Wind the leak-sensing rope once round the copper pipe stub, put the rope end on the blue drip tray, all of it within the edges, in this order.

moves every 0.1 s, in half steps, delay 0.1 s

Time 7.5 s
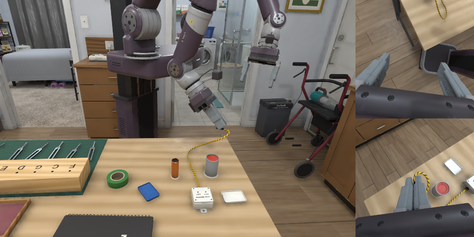C524 R542576401560572465462487408005e519467413 L578556445475591468415495553094e561447492

R486386470486514501500
R485390460488514501500e403400560
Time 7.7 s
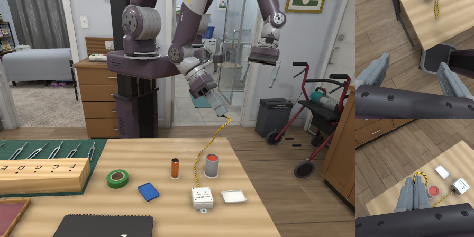C524 R541564399558570459458483411005e513455419 L578556445475591468415495553094e561447492

R484394453490512502500e390414559
R481394450492510503500
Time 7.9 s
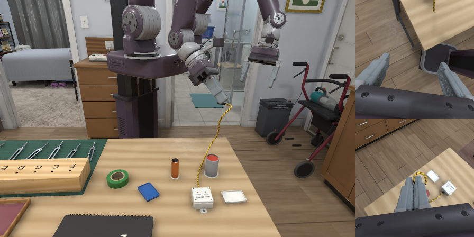C524 R539553395556568453454478414005e504444425 L578556445475591468415495553094e561448492

R480394447493510501500
R481396442493510501500
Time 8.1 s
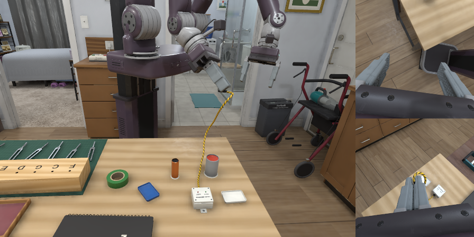C524 R537542390554567449452476416005e492436431 L578555445475591468415495553094e561447492

R475400440494510503500
R466408435494512503500
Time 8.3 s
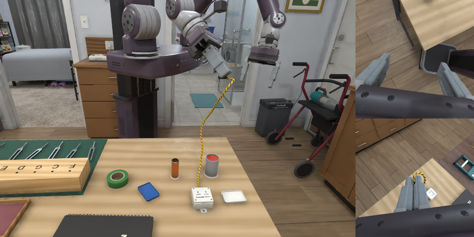C524 R535531384552566446449474418005e483431437 L578556445475591468415495553094e561447492

R458418430493516501500
R440440421493520501500e483486516
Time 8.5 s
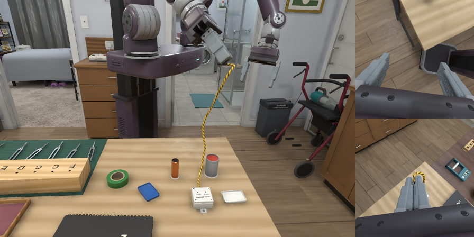C524 R532522377549566443446472421005e476429442 L578556445475591468415495553094e561447492

R422464416495526502500
R403488422495532502500
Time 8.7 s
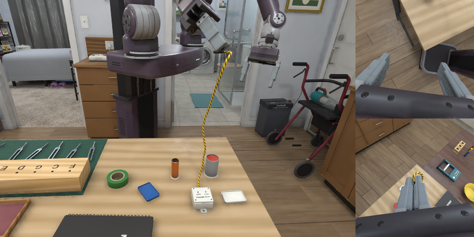C524 R527515370545565439441470425005e474427445 L578555445475591468415495553094e561447492

R391502432495536502500
R384508446495536502500
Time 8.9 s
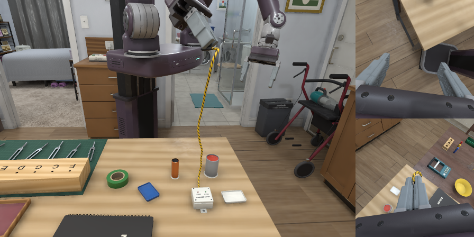C524 R518514361539564434434469432005e475427443 L578556445475591468415495553094e562447492

R378514456496536503500
R378524470497532505500
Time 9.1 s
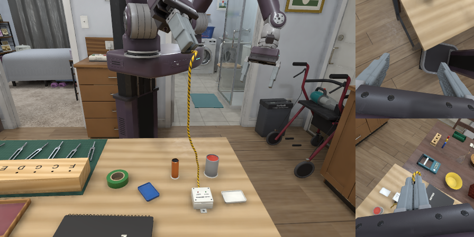C524 R507515355530563429426468440005e475427441 L578556445475591468415495553094e562447492

R380534482499530506500
R385544496499526506500
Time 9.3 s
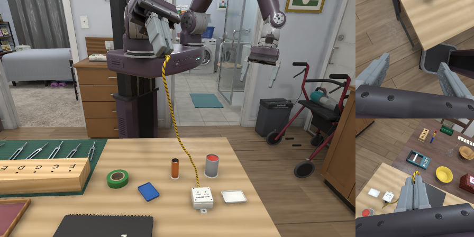C524 R495518352522563425420467449005e475428439 L578556445475591468415495553094e562447492

R387550508500522504500
R390552524498520504500
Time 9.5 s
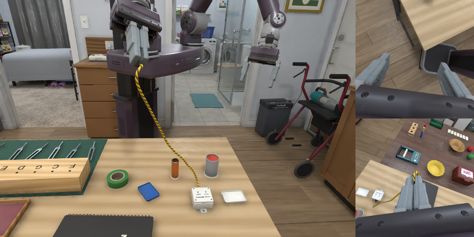C524 R483522351514563424417466456005e474429435 L578556445475591468415495553094e562447492

R397550536501518503500
R408546542501514503500
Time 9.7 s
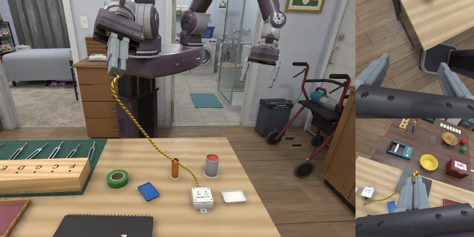C524 R472528353509563423414465462005e471430430 L578556445475591468415495553094e562447492

R425542540504510502500
R457526527
